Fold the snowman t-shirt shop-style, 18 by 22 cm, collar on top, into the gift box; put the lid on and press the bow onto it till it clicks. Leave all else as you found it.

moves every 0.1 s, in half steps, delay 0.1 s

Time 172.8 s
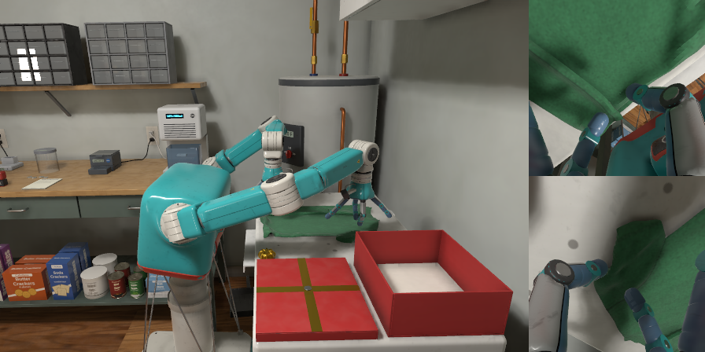C518 R572621502499600500499500600026t500480623i595500610m500520623r404500608e509586471 L504620537500600500501500400027t500520623i596500608m500479623r404500608e506567609

R532520517 L486522425498500500500
R524520514 L490524427
R517518512 L495524432498500500500
R511516509 L496522444498500500500
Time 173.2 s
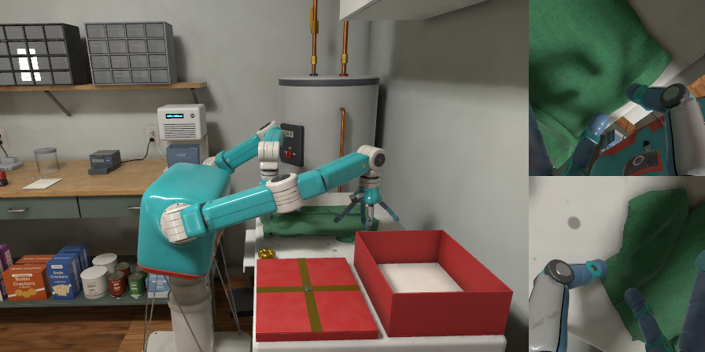C518 R578626505500600500499500600026t500480623i595500610m500520623r404500608e512590482 L502626521500600499501499400027t500520623i596500608m500479623r404500608e504571594

R505510508 L497516458
R500504504 L497508474
hold
R498498500
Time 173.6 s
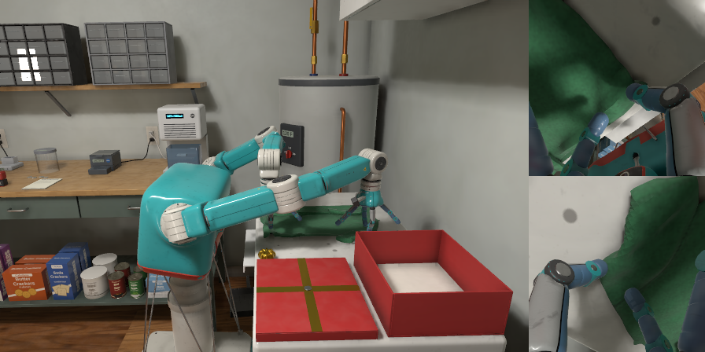C518 R579628506500600499499501600026t500480623i595500610m500520623r404500608e512591483 L502628515500600499501499400027t500520623i596500608m500479623r404500608e503573588

hold
hold
Le492486501
Le480468500
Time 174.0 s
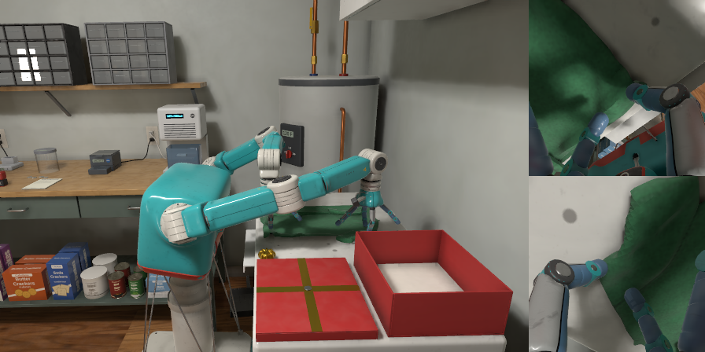C518 R579628506500600499499501600026t500480623i595500610m500520623r404500608e512591483 L502628515500600499501499400027t500520623i596500608m500479623r404500608e502572588

Le472462499
Le470464497
R498500500 L500500498e477476496
R498502500 L500502498e490490497
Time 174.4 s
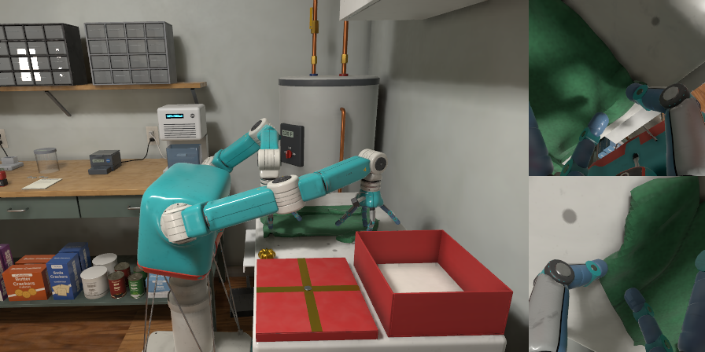C518 R579628506500600499499501600026t500480623i595500610m500520623r404500608e512591483 L502628515500600499501499400027t500520623i596500608m500479623r404500608e496565587

R498508500 L498510496
R498512502 L500516496
R498514502 L500518496
R498516502 L498516496
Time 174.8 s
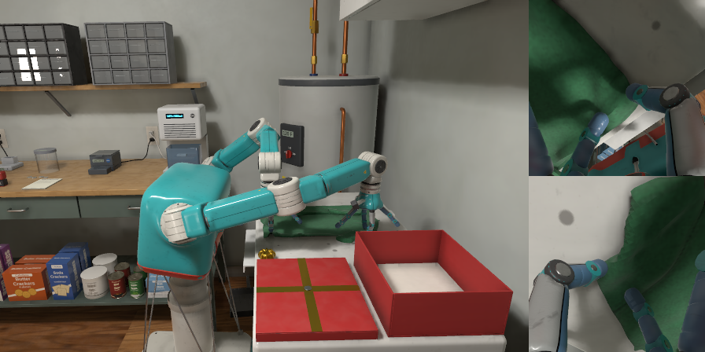C518 R579631507500600499499501600026t500480623i595500610m500520623r404500608e512592481 L502632514500600499501499400027t500520623i596500608m500479623r404500608e497566586

R500516502 L500516498
R498514502 L500514498
R498510502 L500512496
R498506500 L498508496e493496495
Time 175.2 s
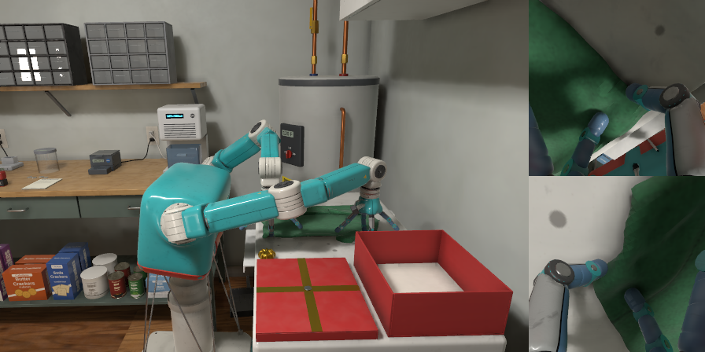C518 R579635507500600499499501600026t500480623i595500610m500520623r404500608e513594480 L502635513500600499501499400027t500520623i596500608m500479623r404500608e497568585

R498504500 L498504498
hold
Rm500501500
hold
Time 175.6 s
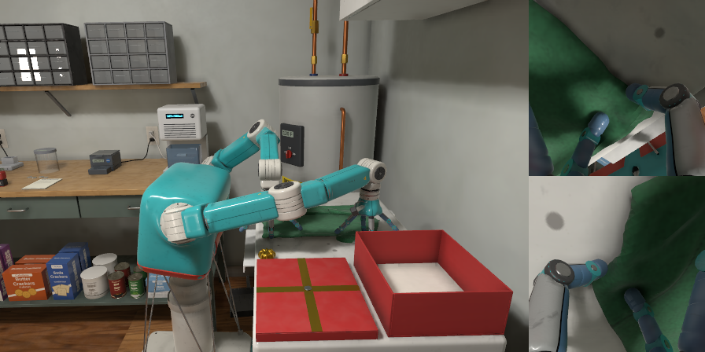C518 R579636507500600500499500600026t500480623i595500610m500519623r404500608e513594479 L502636513500600499501499400027t500520623i596500608m500480623r404500608e496567585

hold
R500500500
Rm500501501
R498500500
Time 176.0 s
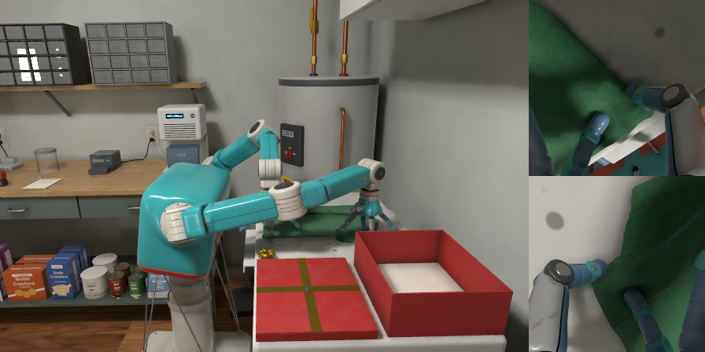C518 R579636507500600500499500600026t500480623i595500610m500519622r404500608e513594479 L502636513500600499501499400027t500520623i596500608m500480623r404500608e496567584

Lm500499501
Rm500502502
hold
Rm500503502
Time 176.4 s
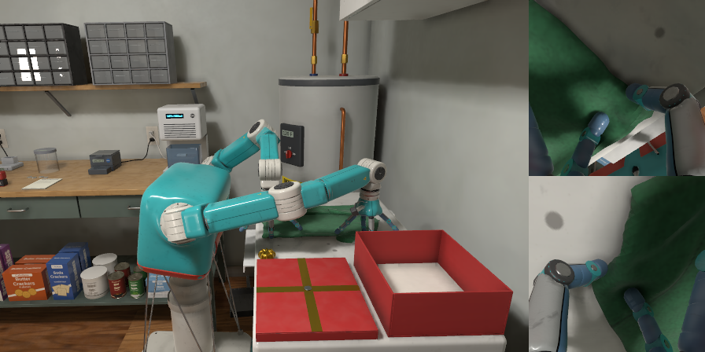C518 R579636507500600500499500600026t500480623i595500610m500519623r404500608e513594479 L502636513500600499501499400027t500520623i596500608m500480623r404500608e496567584

R498502500500500500500t500505500i501500499m500497501 Lt500496500m500503501
Rm500495500 Lt500495500m500504500
R500500498t500506500m500495500 Lt500495500m500505500
R500500498t500506500m500495500 Lt500495500m500505500
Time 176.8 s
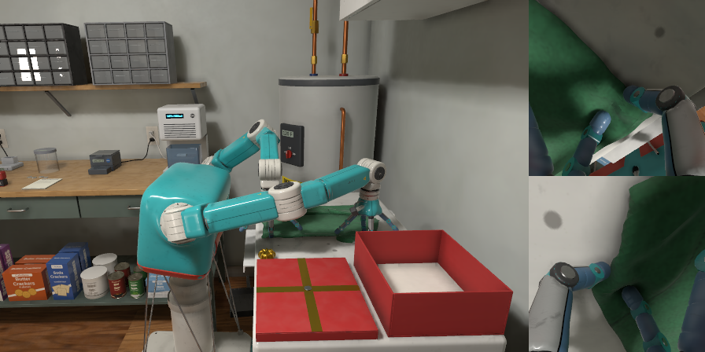C518 R579636507500600500499500600016t500485623i594500610m500514623r404500608e513594479 L502636513500600499501499400018t500516623i596500608m500484623r404500608e496567584

Rt500506500m500496501 Lt500495500m500504500
Rt500506499m500496500 Lt500495500m500504501
Rt500506499m500495500 Lt500495500m500504501
Rt500506500m500495500 Lt500495500m500504500
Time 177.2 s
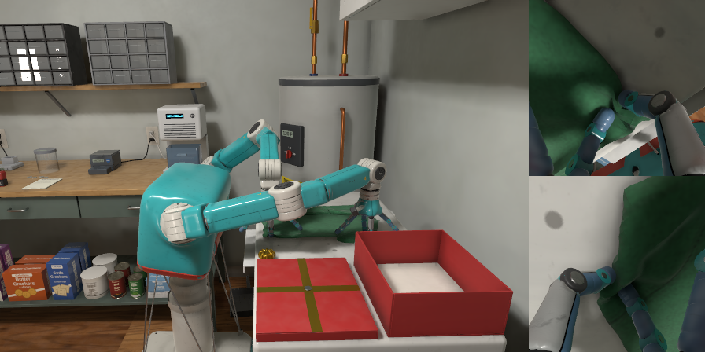C518 R579636507500600500499500600005t500491623i594500610m500510623r404500608e513594479 L502636513500600499501499400008t500510624i596500608m500489623r404500608e496567585

Rt500505500m500495500 Lt500494500m500505500
Rt500505500m500495500 Lt500494500m500505500
Rt500507499m500500499 Lt500493499m500505500
Rt500510494m500487493r500500501 Lt500492498m500501499
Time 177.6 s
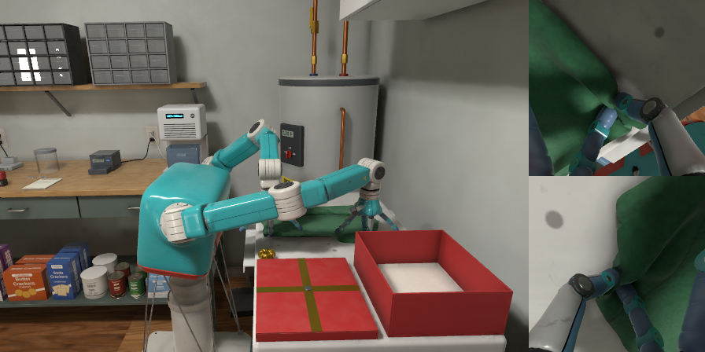C518 R579635507500600500499500600001t500494625i594500610m500509624r404500608e513594479 L502636513500600499501499400001t500506625i596500608m500491624r404500608e496567585

Rt500525482i499500500m500467474r503500502 Lt500488493i499500501m500514492
Rt500534467i497500503m500455451r505500504 Lt500474481i497500503m500534473r503500502
Rt500536462i495500504m500454443r507500506 Lt500465466i495500504m500545450r505500505
Ri495500504r505500504 Lt500463461i495500504m500546443r505500504
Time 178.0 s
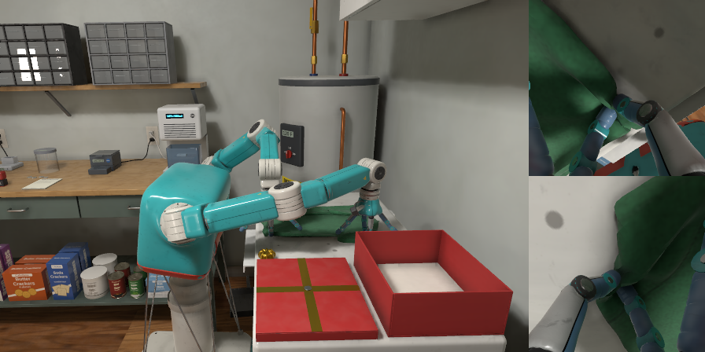C518 R579635507500600500499500600000t500496624i591500613m500509624r410500614e513594479 L502636513500600499501499400000t500504624i594500611m500491624r406500611e496567585

Ri495500503r504500503 Li495500504r505500504
Ri496500503 Li495500504m500546444r505500504
Ri496500502 Lt500464462i494500504r505500504
Ri496500503r502500501 Li494500504r506500504
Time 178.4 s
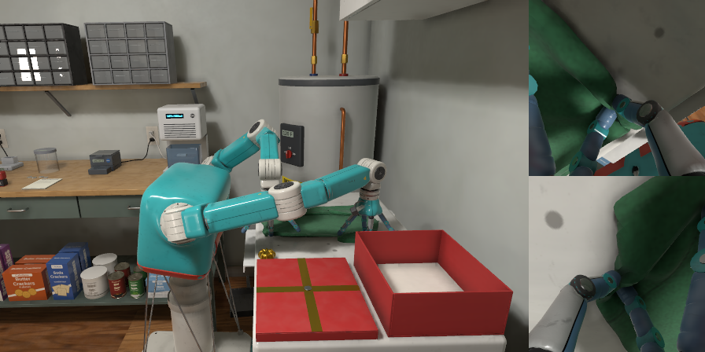C518 R579635507500600500499500600000t500496624i585500617m500509624r414500617e513594479 L502636513500600499501499400000t500504624i588500615m500491624r412500615e496567585

Ri497500502 Li494500504
Ri497500502 Li494500503
Ri501500499r503500502 Li494500503r504500502
Rr504500502 Lr504500502
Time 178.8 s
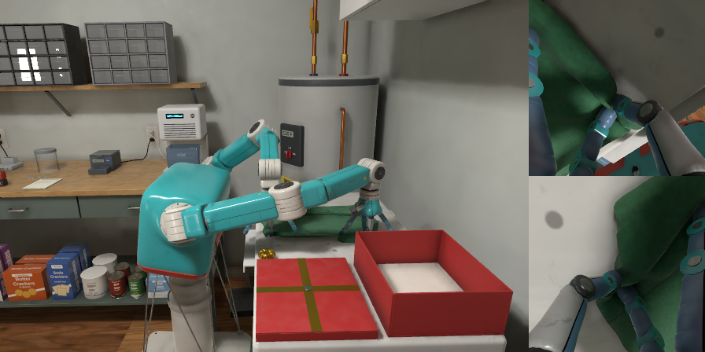C518 R579635507500600500499500600000t500496624i581500620m500509624r416500618e513594479 L502636513500600499501499400000t500504624i580500620m500491624r417500619e496567585

Li495500502r504500502
Lr504500502
Rr503500501 Lr504500502
Rr503500501
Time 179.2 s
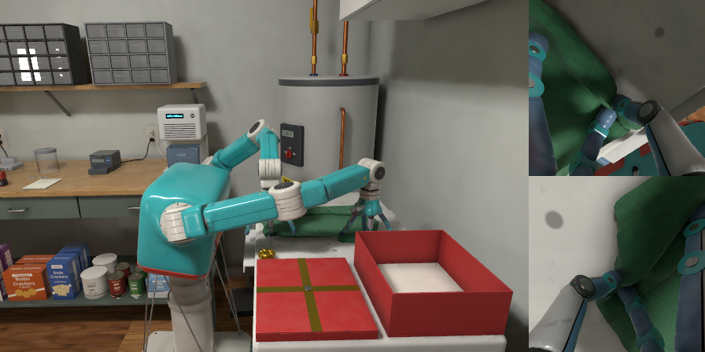C518 R579635507500600500499500600000t500496624i581500620m500509624r421500620e513594479 L502636513500600499501499400000t500504624i576500621m500491624r422500621e496567585

Rr504500502
Lr502500501
hold
Lr501500500
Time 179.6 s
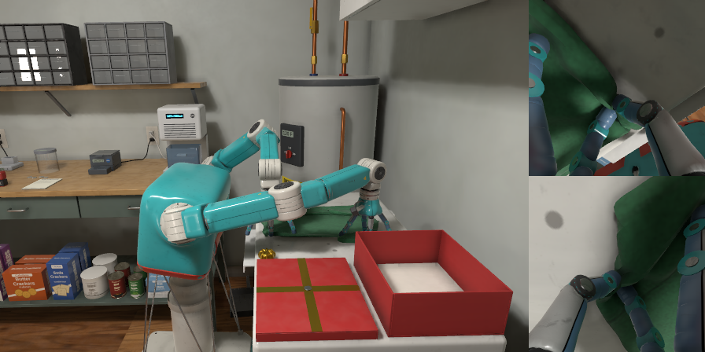C518 R579635507500600500499500600000t500496624i581500620m500509624r424500622e513594479 L502636513500600499501499400000t500504624i575500621m500491624r424500622e496567585

hold
hold
R500492500 L498494500
R500482500500500498500 L498484502498500500500
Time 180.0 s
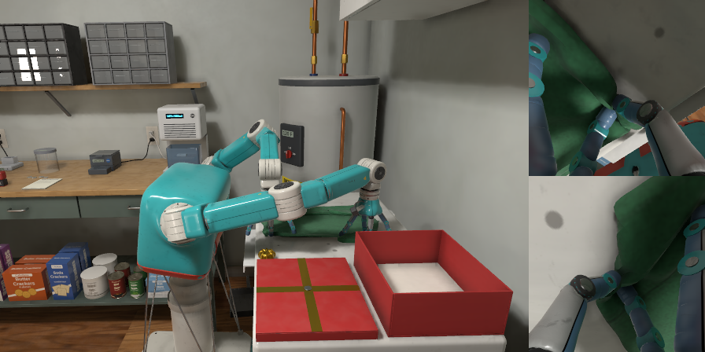C518 R579635507500600500499500600000t500496624i581500620m500509624r424500622e513594480 L502636513500600499501499400000t500504624i575500621m500491624r425500622e496567585

R498472504 L498474504
R497464508500500498500 L499468506496500498500
R497462512500500496500 L499468508492500499500
R498464516499500494500 L497470512490500501500
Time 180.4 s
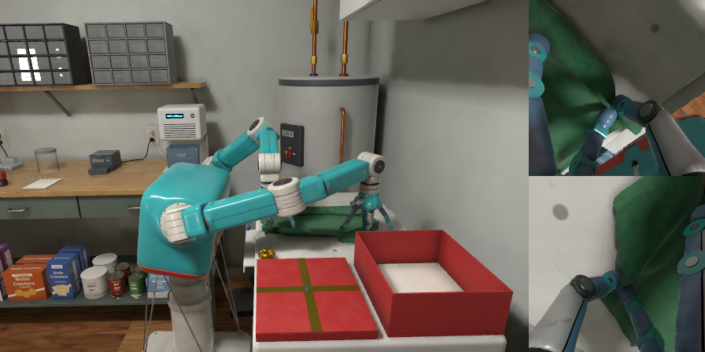C518 R579629509502600500499500600000t500496624i581500620m500509624r424500622e512591482 L502630514500600495501495400000t500504624i575500621m500491624r425500622e496564588

R498468516499500494500 L497474512492500501500
R498470518499500494500 L497478512492500499500
R500478516 L497482512492500499500
R499484512502500496500 L497486510
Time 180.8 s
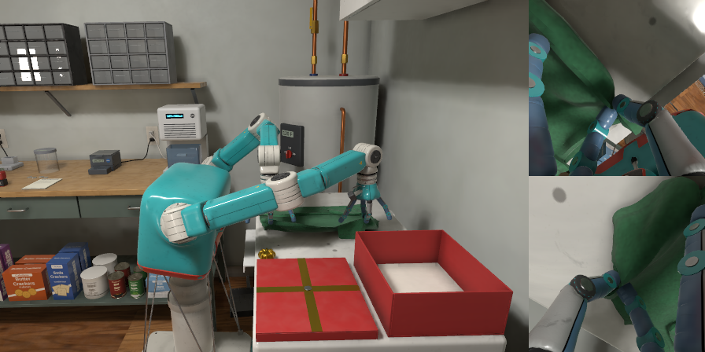C518 R579623512506600500499500600000t500496624i581500620m500509624r424500622e511588485 L502626517500599489501489401000t500504624i575500621m500491624r425500622e497561594

R499490506 L499492506498500500500
L498496500
hold
hold
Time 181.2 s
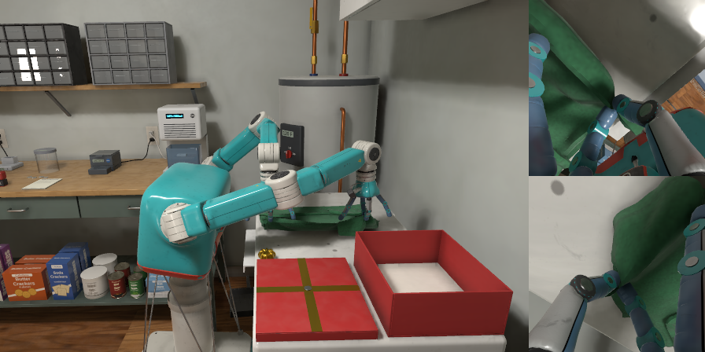C518 R579622513507600500499500600000t500496624i581500620m500509624r424500622e511588484 L502625518500599488501488401000t500504624i575500621m500491624r425500622e497561596

hold
hold
hold
R497490508500500498500 L498494504496500500500
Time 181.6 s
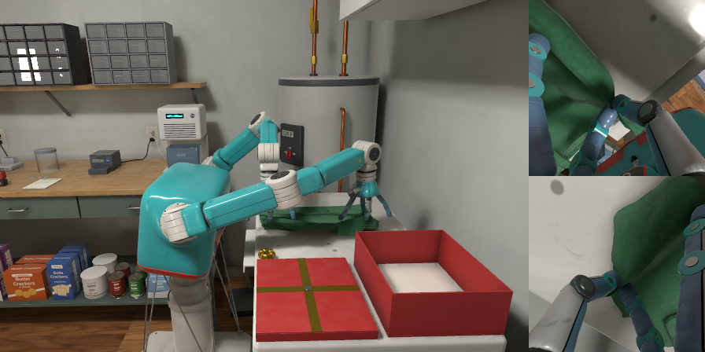C518 R579622513507600500499500600000t500496624i581500620m500509624r424500622e511588484 L502625518500599488501488401000t500504624i575500621m500491624r425500622e497561596

R498482516500500496500 L497490510494500501500
R499476528499500494500 L498486518492500499500
R497476532499500494500 L498484520488500499500
R498480536499500494500 L498488522488500499500
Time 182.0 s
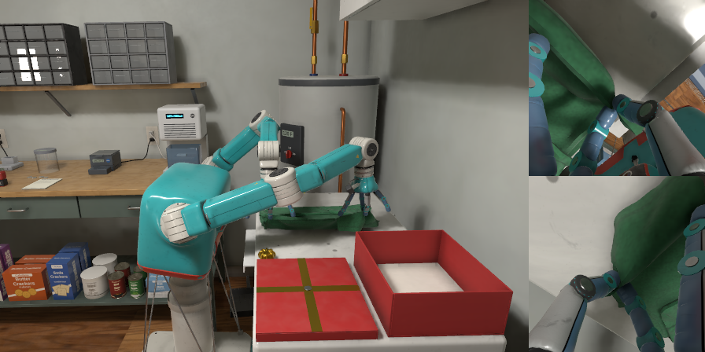C518 R579618518511599500499500600000t500496624i581500620m500509624r424500622e510586489 L502623521500598482501482402000t500504624i575500621m500491624r425500622e498559602

R498486536499500494500 L499492524488500499500
R498492538499500492500 L499496524486500500500
R498498538501500492500 L499498524484500502500e503494550
R500502540501500494500 L499500526484500500500e503496548
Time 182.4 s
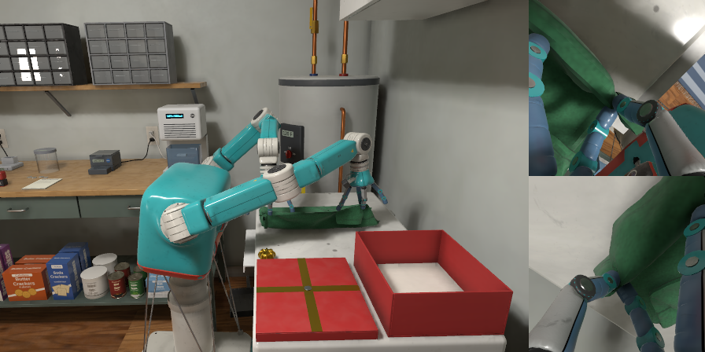C518 R579617527516599500499500600000t500496624i581500620m500509624r424500622e510585493 L502622526500596471501471404000t500504624i575500621m500491624r425500622e499558612

R500506538499500494500 L499502524484500500500
R498510538499500494500 L497508525484500500500
R499514532 L498512520484500500500
R499518526500500498500e498504516 L500514516482500500500
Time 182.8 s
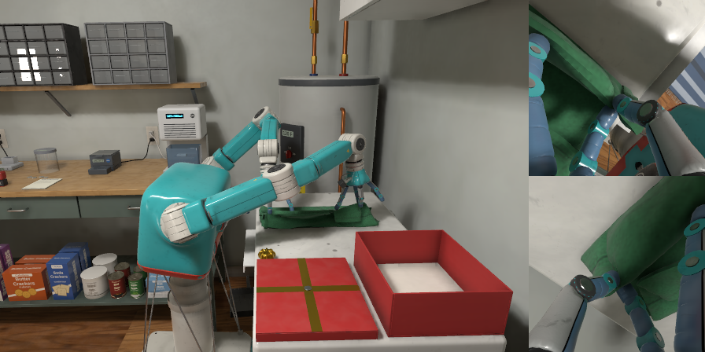C518 R579620534519598500499500600000t500496624i581500620m500509624r424500622e509587498 L502624530501592460501460408000t500504624i575500621m500492623r425500622e501559622

R498522522500500496500 L500516516484500500500
R500520514 L499516510488500499500
R499514508 L498512504490500501500
R499506506 L498504504
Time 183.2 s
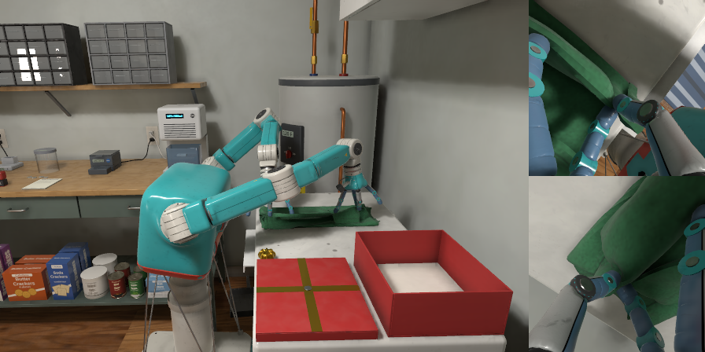C518 R579625538521598500499500600000t500496624i581500620m500509624r424500622e510588498 L502628532500587450501450413000t500504624i575500621m500492623r425500622e502561628

Ri503500498
hold
L498498500
hold
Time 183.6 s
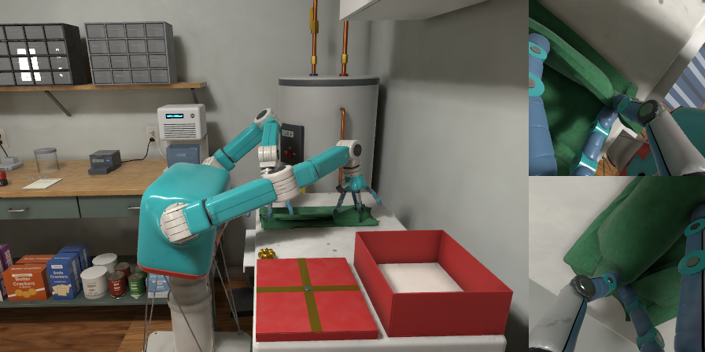C518 R579625538521598500499500600000t500496624i581500620m500509624r424500622e510588498 L502628533500587450501450413000t500504624i575500621m500492623r425500622e502561629

L498500500500500498500
R498502500 L499504506496500498500
R498508502500500502500 L497506512492500499500
R498510504500500504500 L500510514492500501500
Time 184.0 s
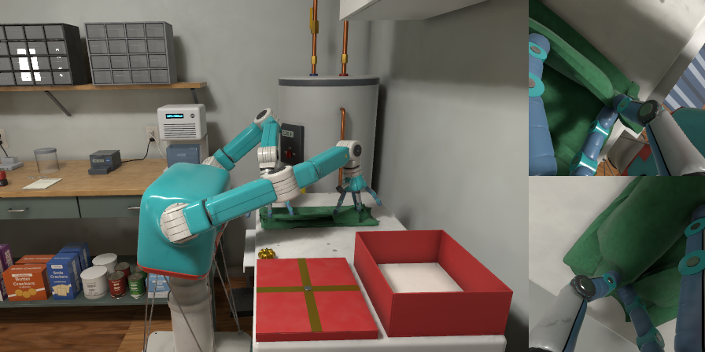C518 R579626538520598500499500600000t500496624i581500620m500509624r424500622e510589498 L502629534501585448501448415000t500504624i575500621m500492623r425500622e502561631

R498510504 L499510512492500501500
R500512500500500502500 L499510512492500499500
R498510500500500502500 L497510512494500499500
R498504502500500502500 L497506508
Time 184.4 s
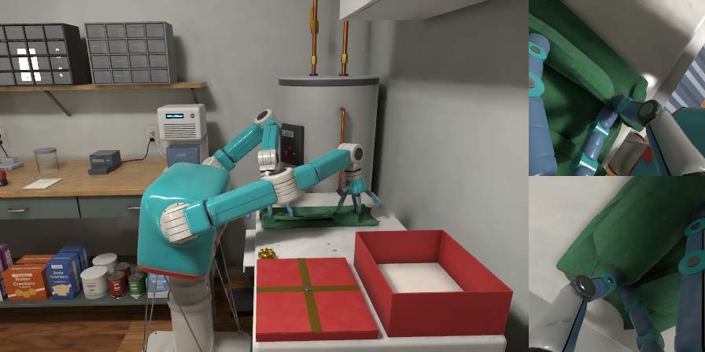C518 R579629539518598500499500600000t500496624i582500620m500509624r424500622e510591500 L502632536501582443501443418000t500504624i575500621m500492623r425500622e502563635

R498500500
R498498500
hold
Rt500535464i504500498m500455445 Lm500545446
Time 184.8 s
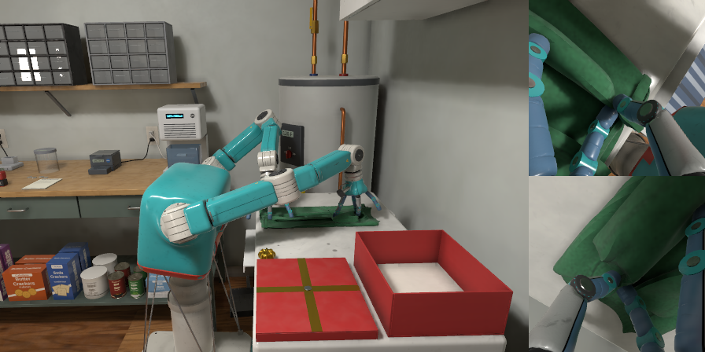C518 R579629539517598500499500600000t500496624i582500620m500509624r424500622e510591500 L502632537501582443501443418000t500504624i575500621m500492623r425500622e502563635

Rt500526476i507500495m500462463r495500497 L498498500t500473475i505500498m500537463r495500497
Rt500504492i510500492m500486488r486500492 Lt500495492i513500493m500513489r488500494
Rt500487499i508500494m500509499r486500491 Lt500513498i516500490m500491499r484500491
Rt500485500i508500493m500514500r489500493 Lt500515500i513500491m500486501r488500492
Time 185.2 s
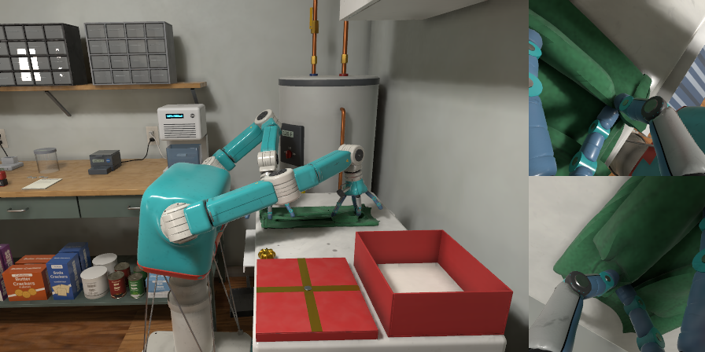C518 R579629539517598500499500600002t500492621i590500614m500507621r414500616e510591500 L502632537501582443501443418002t500508622i586500616m500493621r414500616e502563635

Rt500485501i506500495m500517502r490500492 Lt500516501i510500492m500483503r491500493
Rt500493501m500509502 Lt500507501m500491502r496500497
Rt500499501m500503501 Lt500501500i504500497m500497500r494500494
Rm500499501 Lm500501500r497500497
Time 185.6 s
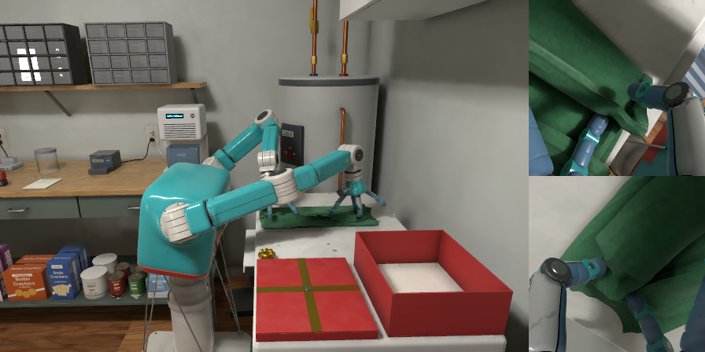C518 R579629539518598500499500600029t500478623i595500609m500521623r405500609e510591500 L502632537501582443501443418029t500522623i595500609m500479623r406500611e502563635

Rm500499500 Lr497500497
Lt500499500
R498496502 L498496500508500501500r499500499
R498496504502500498500 L498494500516500500500
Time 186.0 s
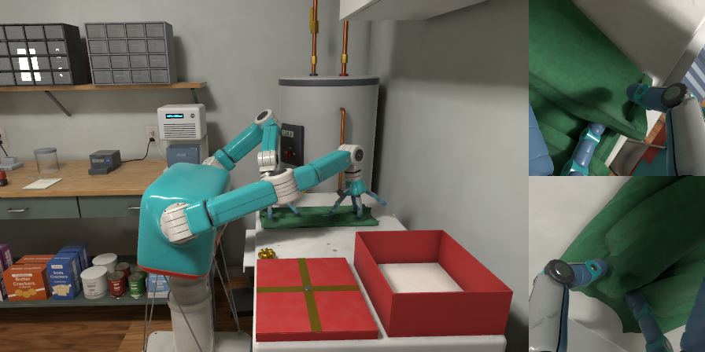C518 R579629539518598500499500600027t500479624i596500609m500520623r404500608e510591500 L502632537500583445501445417027t500520623i596500608m500480623r404500608e502563635

R497494506504500498500 L498494502526500499500
R497494506506500497500 L498496504532500499500
R497494506506500499500 L499498508536500500500
R499494506506500499500 L497498510536500500500e491484453
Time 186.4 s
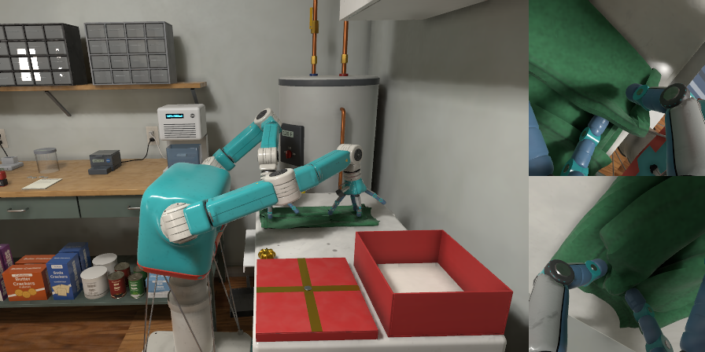C518 R579629541519598504499496600027t500479624i596500609m500520623r404500608e511590498 L502632538500594465501465406027t500520623i596500608m500480623r404500608e502560627

R497492506 L498498514530500501500e488484463
R494490505 L498498518522500500500
R494486505502500500500 L498498520520500500500
R494484503 L498498520520500500500
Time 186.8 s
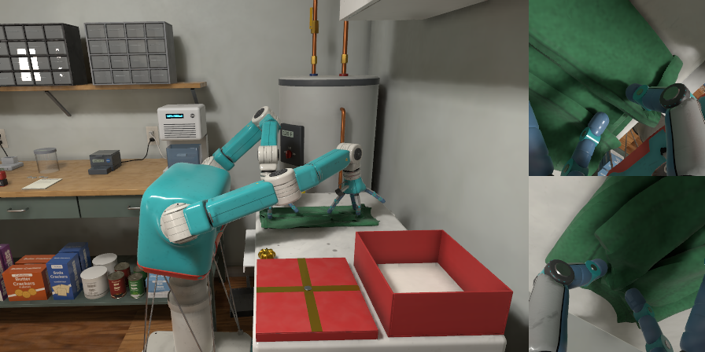C518 R579627542519598506499494600027t500479624i596500609m500520623r404500608e510590498 L502632543500599483501483401027t500520623i596500608m500480623r404500608e500558621

R492484501502498500500 L498498520518500500500
R492484501 L498498520516498500500
R492484499500496502500 L498496518512496499500
R490482497498494502500 L498492516506494499500
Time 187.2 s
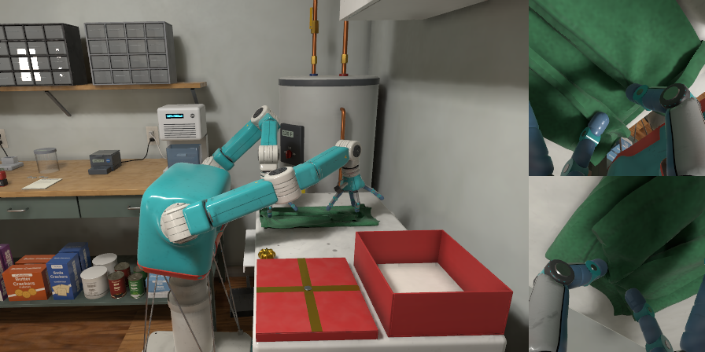C518 R577625542518598507497493600027t500479624i596500609m500520623r404500608e510588497 L502632547500600495502495400027t500520623i596500608m500480623r404500608e499557619

R488482497498492502500 L498488516504492500500
R487482495498490502500 L500486516504490500500
R487480493496490502500 L498482514502490500500
R485480492496492502500 L498478514502492502500
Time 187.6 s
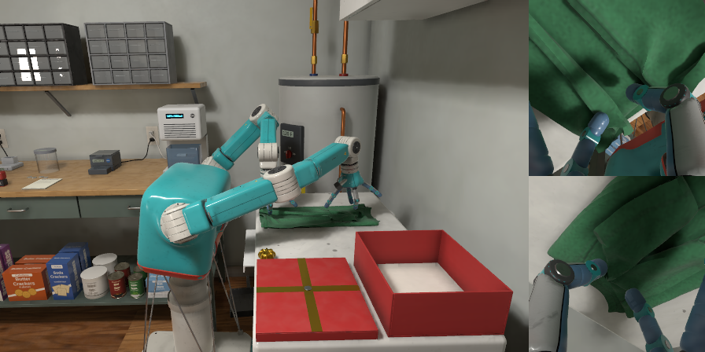C518 R575621541516598506491495599027t500479624i596500609m500520623r404500608e510587496 L502630550500600498509498400027t500520623i596500608m500480623r404500608e497555621

R485482494498492502500 L497476512504492502500
R487484489498494502500 L499478508504494500500
R489486493498496502500 L499482506502496500500
R490488497498496502500 L499486506500496500500
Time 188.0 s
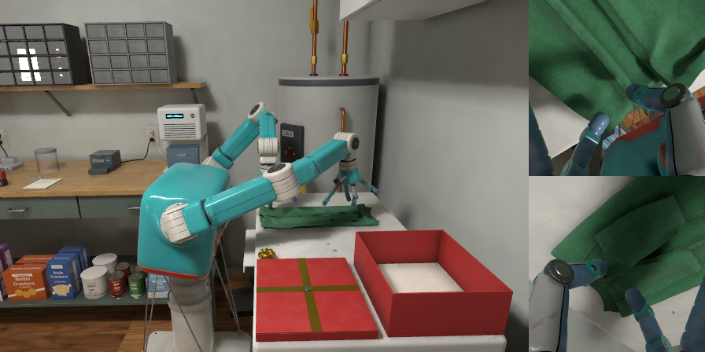C518 R572618539514599505486497599027t500479624i596500609m500520623r404500608e509585493 L502626553500600500513500401027t500520623i596500608m500480623r404500608e496554623

R494492497
L498496500
hold
hold
R486494485498496500500 L499492506500496500500
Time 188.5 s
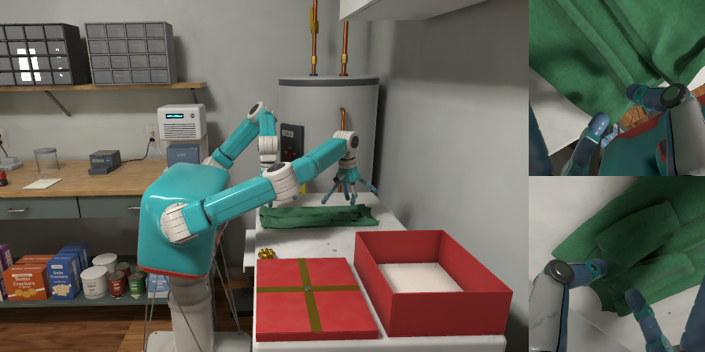C518 R572618539514599505485497599027t500479624i596500609m500520623r404500608e509584493 L502625553500600500515500401027t500520623i596500608m500480623r404500608e495553623

R472488467498490502500 L498488514500490500500
R456484450496484504500e495484420 L496484523500484500500
R444484444495482507500e489480415 L497482526500482500500
R438484444493480507500 L497482528500480500500
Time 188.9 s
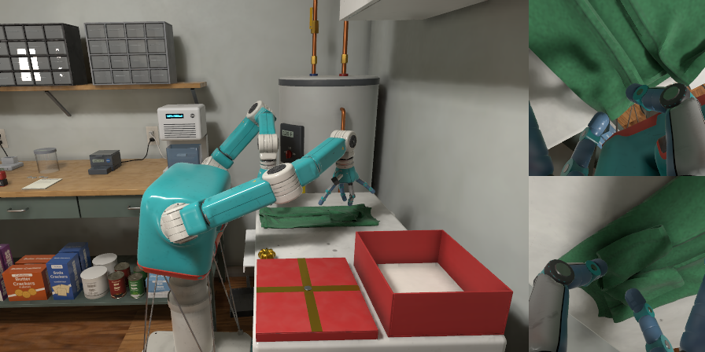C518 R565616531511599504476499597027t500479624i596500609m500520623r404500608e508581478 L501623557500600500523500403027t500520623i596500608m500480623r404500608e493552628

R436488449493480507500 L497484528502478500500
R433492457495478507500 L497488528500478500500
R432494463497476506500 L497490530500478500500e481490526
R428496470497472506500 L495490533500476500500
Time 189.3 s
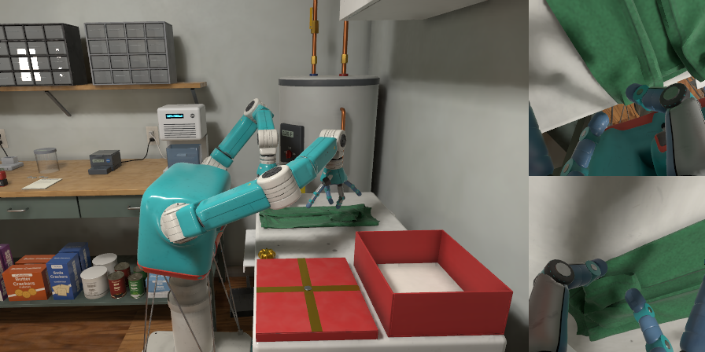C518 R551614520506600501461502592027t500479624i596500609m500520623r404500608e505580462 L501620563500600500538500408027t500520623i596500608m500480623r404500608e490550634

R422498470497468506500 L496492535500472500500
R421500474499468506500e476498446 L496494535500472500500
R421502478500468504500 L495494531500472500500
R420502484500468504500 L492494523500472500500e492500521
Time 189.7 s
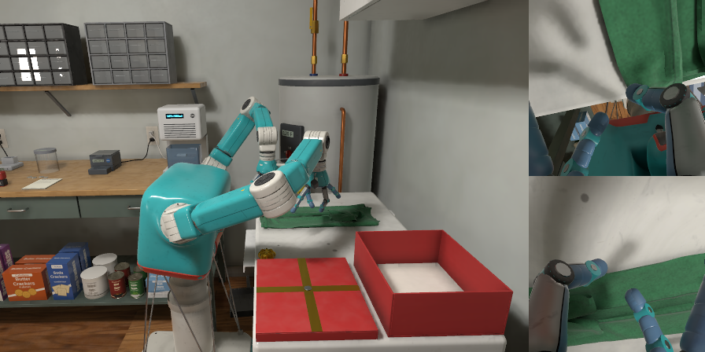C518 R535614514502600500441501581027t500479624i596500609m500520623r404500608e500580450 L501619570500600500556500417027t500520623i596500608m500480623r404500608e486549640

R421502492498468504500 L494496515502472500500e502506516
R422504500498468504500 L495500507502470500500
R422508506500468502500 L494502499500470500500
R423510512500468500500 L491502493500470500500
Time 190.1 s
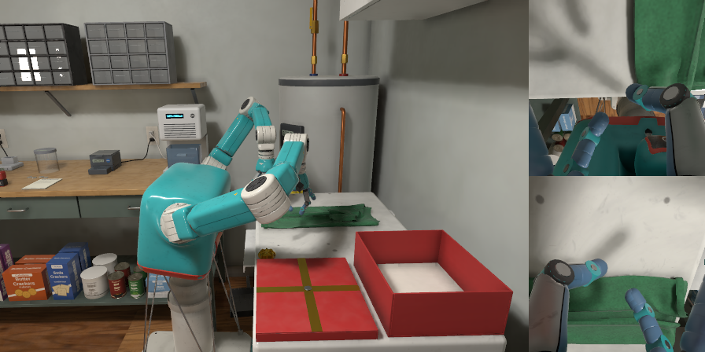C518 R518616512500600500423500564027t500479624i596500609m500520623r404500608e497580445 L500619573500600500573500432027t500520623i596500608m500480623r404500608e485549642

R427514518500468500500e498496498 L491506491500470500500e503498490
R438518525500470502500 L491510489500472500500e513504491
R449520530500476502500 L492512485500474500500e510502485
R462522540500486500500 L493514477500480500500
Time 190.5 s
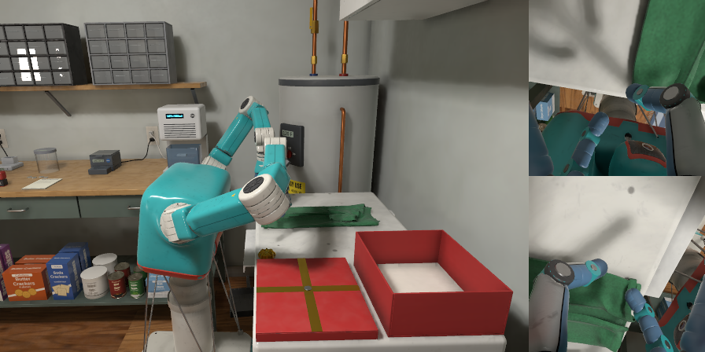C518 R503620517500600500411500545027t500479624i596500609m500520623r404500608e497580446 L498621571500600500586500449027t500520623i596500608m500480623r404500608e486549639

R471522551 L493516469500486500500
R483520548 L495514470500492500500
R490514537 L496512478500496500500
R494506521 L497506488
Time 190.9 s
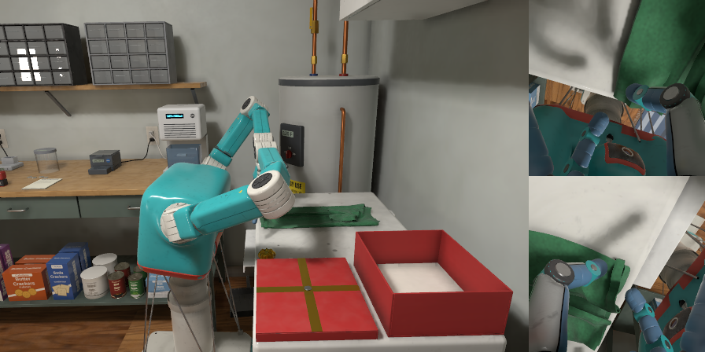C518 R498625526500600500409500541027t500479624i596500609m500520623r404500608e502580455 L497625565500600501591500458027t500520623i596500608m500480623r404500608e488548632

hold
hold
hold
R498502500 L500502498
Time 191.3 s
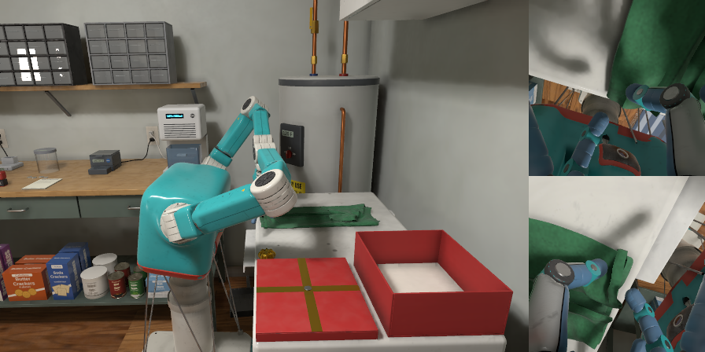C518 R498626528500600500409500541027t500479624i596500609m500520623r404500608e503580456 L497626564500600501591500458027t500520623i596500608m500480623r404500608e488548632

R498508500 L500506498
R498514500 L500512496
R496516500 L500516496
R494516501 L500518496
